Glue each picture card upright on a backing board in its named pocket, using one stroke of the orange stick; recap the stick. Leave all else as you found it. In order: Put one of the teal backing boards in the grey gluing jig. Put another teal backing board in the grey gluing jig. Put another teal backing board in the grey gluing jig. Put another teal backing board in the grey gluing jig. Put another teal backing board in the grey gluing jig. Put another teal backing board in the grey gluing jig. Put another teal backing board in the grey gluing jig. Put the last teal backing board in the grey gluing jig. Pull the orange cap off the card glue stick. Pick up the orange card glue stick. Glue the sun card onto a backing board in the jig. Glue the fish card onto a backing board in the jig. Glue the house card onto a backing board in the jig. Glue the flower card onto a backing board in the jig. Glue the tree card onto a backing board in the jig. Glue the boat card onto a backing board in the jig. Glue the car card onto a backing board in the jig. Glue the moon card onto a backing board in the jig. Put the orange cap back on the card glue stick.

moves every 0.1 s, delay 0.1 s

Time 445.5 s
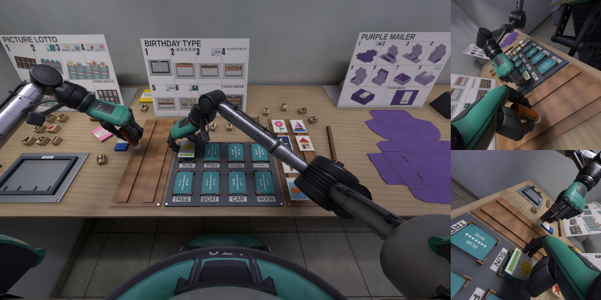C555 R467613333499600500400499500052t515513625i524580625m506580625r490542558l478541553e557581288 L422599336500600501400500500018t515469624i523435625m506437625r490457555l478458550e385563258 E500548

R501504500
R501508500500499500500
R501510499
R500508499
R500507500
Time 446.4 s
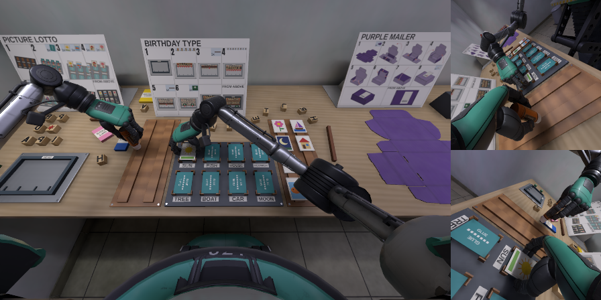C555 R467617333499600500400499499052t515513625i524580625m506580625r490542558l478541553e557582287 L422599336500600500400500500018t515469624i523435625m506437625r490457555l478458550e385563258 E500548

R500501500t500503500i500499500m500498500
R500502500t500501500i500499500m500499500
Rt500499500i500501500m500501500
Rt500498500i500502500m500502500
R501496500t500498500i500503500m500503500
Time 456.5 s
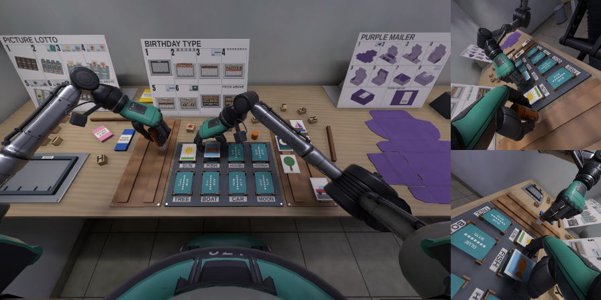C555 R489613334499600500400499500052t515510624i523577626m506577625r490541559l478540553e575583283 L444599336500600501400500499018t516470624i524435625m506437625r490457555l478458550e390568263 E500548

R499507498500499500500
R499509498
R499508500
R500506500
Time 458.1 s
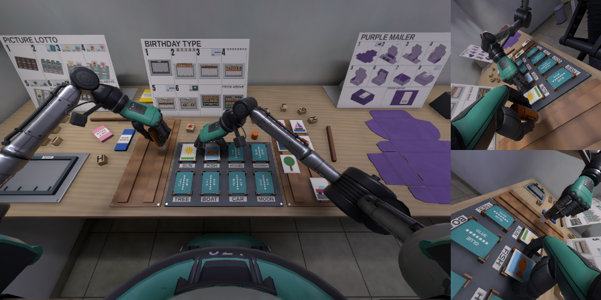C555 R489618333499600500400499500058t515508624i523580626m506580626r490541559l478540554e575584282 L444599336500600501400500499018t515469624i524435625m506437625r490457555l478458550e390568263 E500548

R509490500500500498500t500499500l501499503
R515493500500500497500m500505500
R519496500500500496500r500500502l501499503
R518500500500500496500t500501500r500500502l500500502
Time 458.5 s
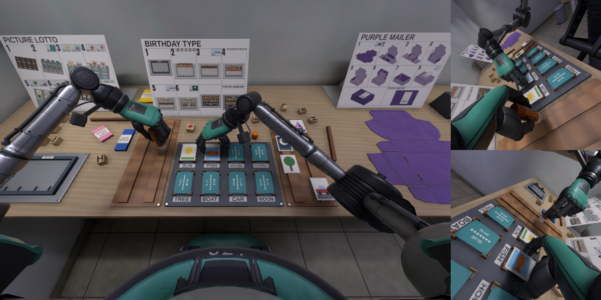C555 R493614333502600500400502500066t515506624i523587626m506587626r490541561l479539556e576583283 L444599336500600501400500499018t515469624i524435625m506437625r490457555l478458550e390568263 E500548

R515503500r500500502
R509505500499500498500r500500502l500500502
R504505500r500500502
Rr500500502
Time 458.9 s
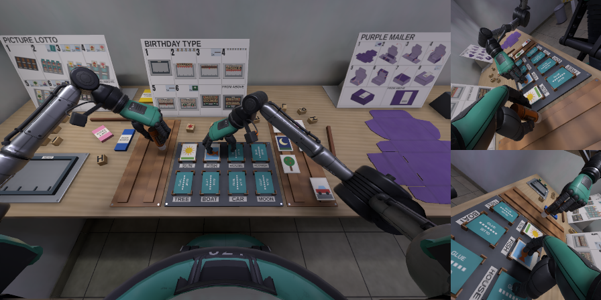C555 R498615334505600499400505500066t515506624i523587626m506587625r490540564l479539559e580582282 L444599336500600501400500499018t515469624i524435625m506437625r490457555l478458550e390568263 E500548

R501503500
Rr500500501
Ri501500500
hold
Ri501499500
hold
R501501500
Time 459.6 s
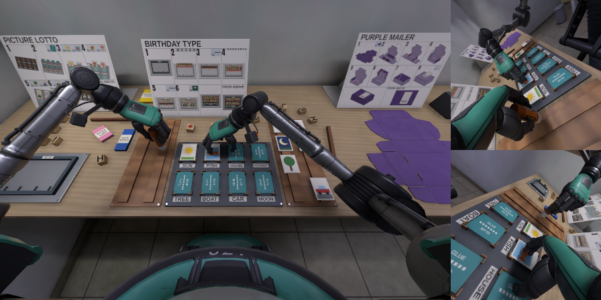C555 R498615334505600499400505500066t515506624i524587626m506587625r490540566l479539560e580582282 L444599336500600501400500499018t515469624i524435625m506437625r490457555l478458550e390568263 E500548

R501496500i500499499
R504490500m500499500 L502500501
R515485502500500500500i499500500m500499500 L511500501
R529486504 L523500502
R543491506500500501500 L538499503
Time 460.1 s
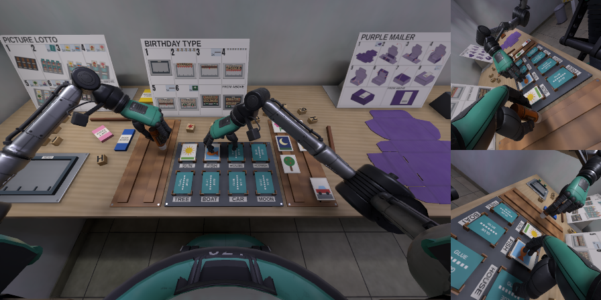C555 R501612334505600499400505500065t515506624i524586625m506587625r490540566l479539560e582581282 L446600336500600500400500499018t515469624i524435625m506437625r490457555l478458550e391568264 E500548

R552497507 L550499505
R557500507500500501500 L556500506
R558500508500500501500 L557500506t503474490
R557500508500500501500 L556500506
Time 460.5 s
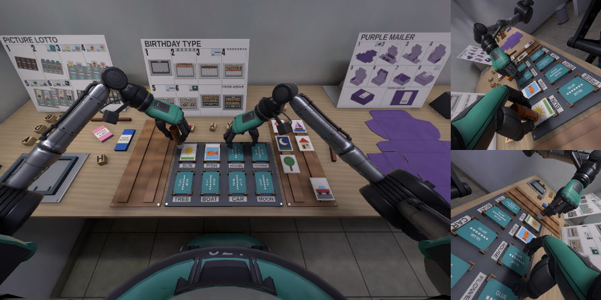C555 R519610337504600500400504500065t515506624i523586625m506587625r490540566l479539560e593578277 L463600338499600500400499499018t515469624i524435625m506437625r490457555l478458550e399573271 E500548

R557500508499500501500 L555500505
R557500507499500501500 L555500505
R557499508500500501500 L556500506
R557500508500499501500 L556500506
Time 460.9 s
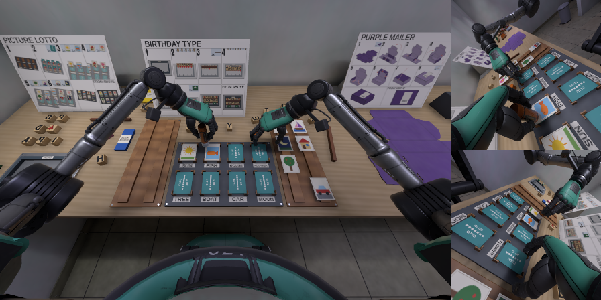C555 R542610340502600499400502500065t515506624i523586625m506587625r490540566l479539560e603575271 L486600340499600500400499499018t515469624i524435625m506437625r490457555l478458550e412576281 E500548

R557500508 L554501505
R557500507499500501500 L545504504
R555500507 L533507503
R546502506500500501500 L518508502
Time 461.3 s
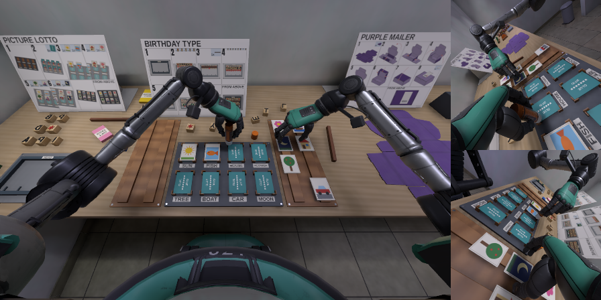C555 R565610343500600499400500499065t515506624i523586625m506587625r490540566l479539560e609571267 L507601342499600500400499499018t515469624i524435625m506437625r490457555l478458550e426576289 E500548

R534504505 L507507501
R519506503500500500500 L501505500
R508506501
R502504500
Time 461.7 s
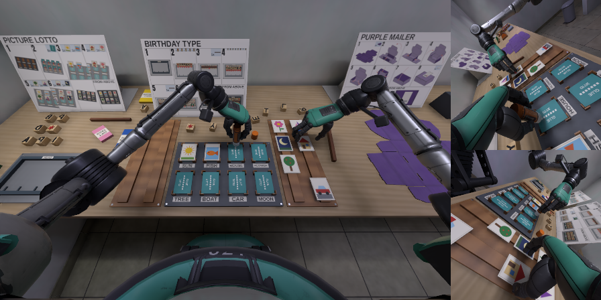C555 R580612345498600499400498499065t515506624i523586625m506587625r490540566l479539560e611568267 L512604343499600500400499499018t515469624i524435625m506437625r490457555l478458550e430577289 E500548

hold
L500499500
hold
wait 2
R499506500 L500503500
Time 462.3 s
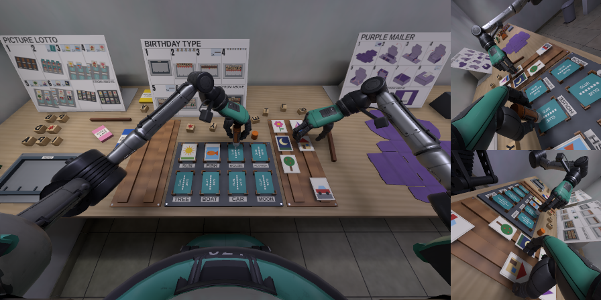C555 R580613345499600499400499499065t515506624i523586625m506587625r490540566l479539560e611569267 L512604343499600501400499499018t515469624i524435625m506437625r490457555l478458550e430577289 E500548

R499513500500501500500 L500507500
R499515500 L500509500
R500512500 L500507500500501499500
R499508500 L500505500
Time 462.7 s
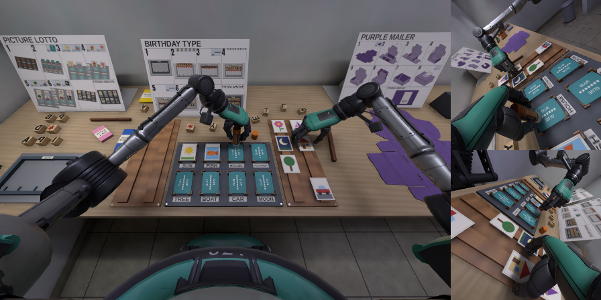C555 R580617345499600499400499500065t515506624i523586625m506587625r490540566l479539560e610570267 L512606343499600501400499499018t515469624i524435625m506437625r490457555l478458550e430577289 E500548

R499506500 L500503500500500500500
R499503500
hold
L499502500
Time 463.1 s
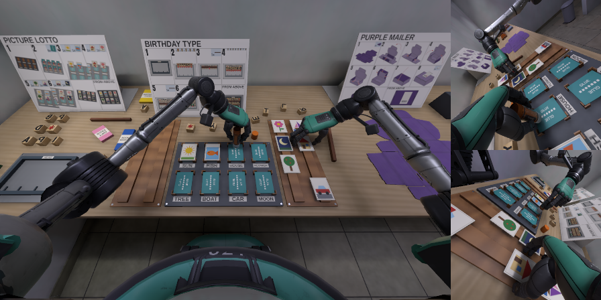C555 R580619345499600499400499500065t515506624i523586625m506587625r490540566l479539560e609571267 L512607343500600501400500500018t515469624i524435625m506437625r490457555l478458550e430578289 E500548

hold
hold
Rt500505500i500495500m500495500 L499502497
L499503494
Ri500495500m500495500 L499503489
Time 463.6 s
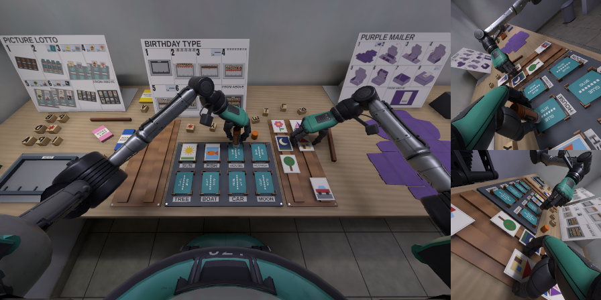C555 R580619345499600499400499500064t515507624i523585625m506586625r490540566l479539560e609571267 L512607343500600501400500500018t515469624i524435625m506437625r490457555l478458550e430578288 E500548

Rt500504500i500495500m500495500 L500502485t504474490i497515495m499513494
Rt500504500i500495500m500495500 L500502482
Rt500499500i500495500m500495500 L500503481
Rt500503500i500499500m500499500 L499503481
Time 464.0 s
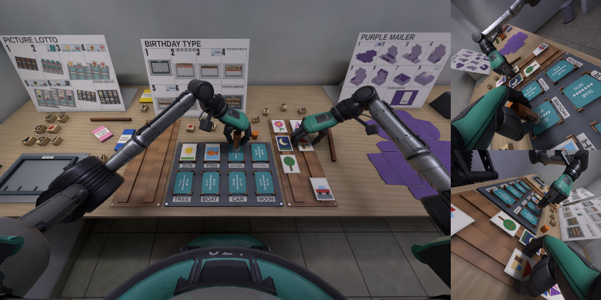C555 R580619345499600499400499500054t515511625i523580626m506580626r490540566l479539560e609571267 L512607338500600501400500500018t515469624i524435625m506437625r490457555l478458550e428579286 E500548

Rt500508499i500499499m500498499r500500498l500501498 L499503482
Rm500499499r500500497l501500497 L499503483
Rt500509500i500497500m500497499 L500503486
Rt500507500i500496500m500496499r500500497l501500497 L500502490
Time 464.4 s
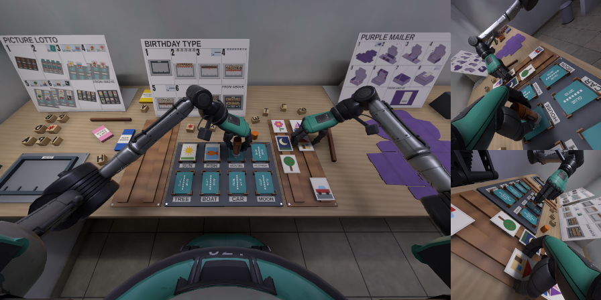C555 R580619345499600499400499500053t515512624i524580625m506580625r490540564l479539558e609571267 L512607332500600501400500500018t515469624i523435625m506437625r490457555l478458550e425581283 E500548

Rr500500497
Rl500500498
Rr500501497l500501498
hold
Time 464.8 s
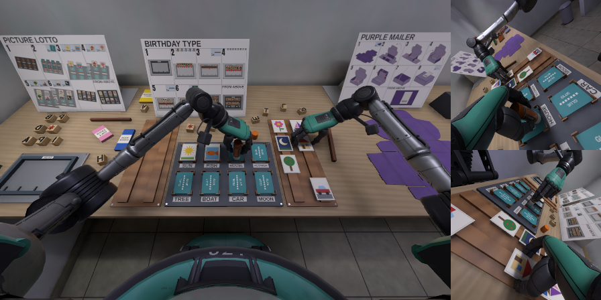C555 R580619345499600499400499500052t515512625i524579625m506580625r490540561l479539555e609571267 L512607329500600501400500500018t515469624i523435625m506437625r490457555l478458550e424582282 E500548

R500496500 L500499499
R500490500 L500493499
R495482499r499501499l500501499 L497484500
R486477497 L491475502
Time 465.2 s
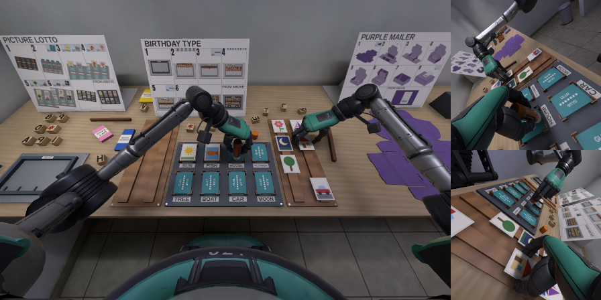C555 R580617345499600499400499500052t515512625i524579625m506580625r490541559l479540554e610570267 L512605329500600501400500500018t516469624i523435625m506438625r490457555l478458550e424581283 E500548

R471480495 L478476503
R456489493e499503499 L463485505
R445497491 L451495507
R442500490 L447500508e466492486
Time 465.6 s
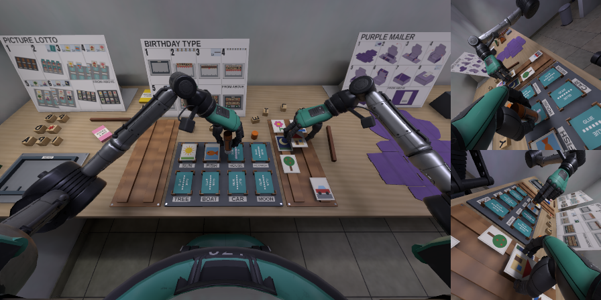C555 R567611343499600499400499500052t515512625i524579625m506580625r490542558l478541553e610570267 L501598331500600501400500500018t516469624i523435625m506438625r490457555l478458550e419578283 E500548

R442500490 L446500509
R444500490 L447500508t502474490m500512495
R443500490 L451500507
R443499490 L457500506
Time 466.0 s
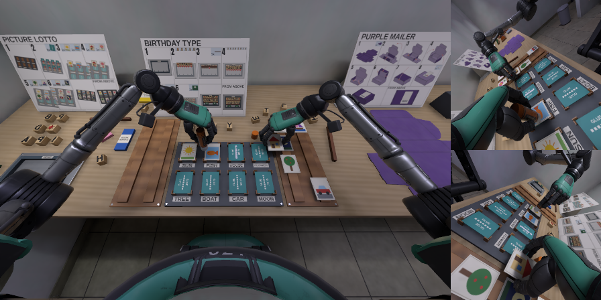C555 R544611339499600499400499500052t515512625i524579625m506580625r490542558l478541553e605574269 L480598334500600501400500500018t516469624i523435625m506438625r490457555l478458550e406575277 E500548

R443499491501500501500 L466502505
R443499491t501507500i499496500 L476504504
R448501491 L486504502
R458502492 L494503501
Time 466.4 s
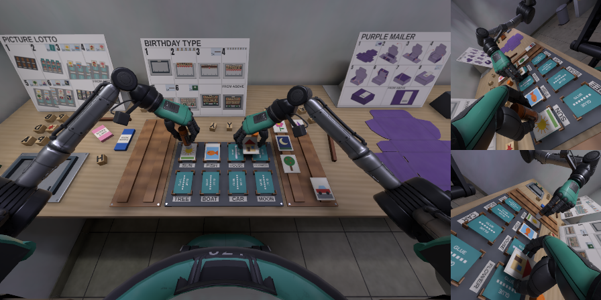C555 R521611335499600499400499500053t515512625i524579625m506579625r490542558l478541553e597579274 L468599336500600501400500500018t516469624i523435625m506438625r490457555l478458550e400573272 E500548

R473504495
R486506498
R495506499 Lt501474490
R499503499
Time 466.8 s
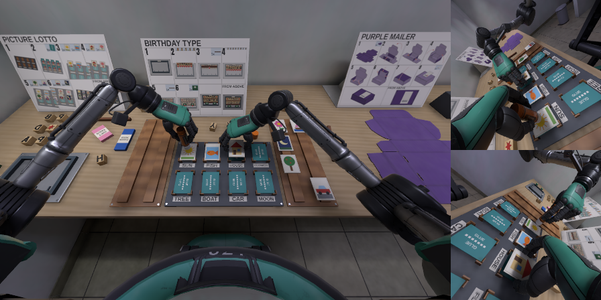C555 R511613334499600500400499500053t516512625i523579625m506579625r490542558l478541553e590581276 L467599336500600500400500500018t516469624i523435625m506438625r490457555l478458550e399573271 E500548

hold
hold
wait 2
R501503500
R502507501500499500500
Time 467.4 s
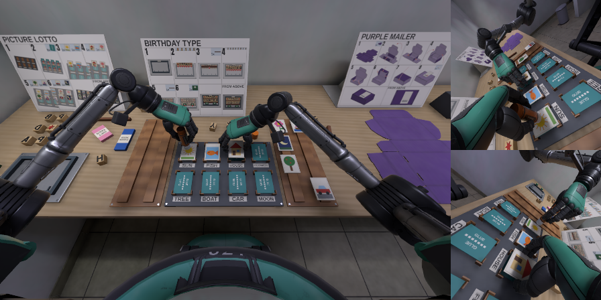C555 R511613333498600500400498500053t516512625i523579625m506579625r490542558l478541553e590581276 L467599336500600500400500500018t515469624i523435625m506437625r490457555l478458550e399573271 E500548

R502509501
R501508500
R500505499
R500504499
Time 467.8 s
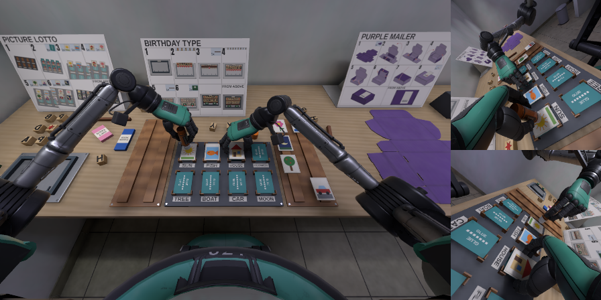C555 R512616334498600500400498499053t516512625i523579625m506579625r490542558l478541553e590582275 L467599336500600500400500500018t515469624i523435625m506437625r490457555l478458550e399573271 E500548

hold
R500501500
hold
hold
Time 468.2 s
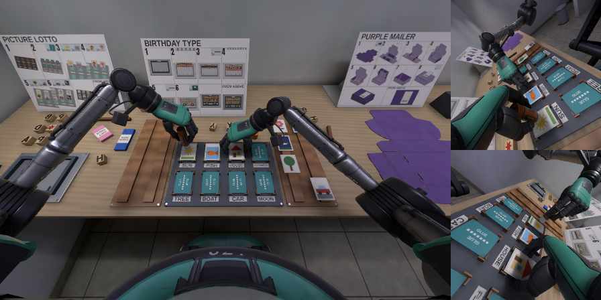C555 R512617334498600500400498499052t516512625i523579625m506579625r490542558l478541553e590582275 L467599336500600501400500500018t515469624i523435625m506437625r490457555l478458550e399573271 E500548

hold
hold
R500501500t500504500i500498500m500498500
Rt500501500i500499500m500499500
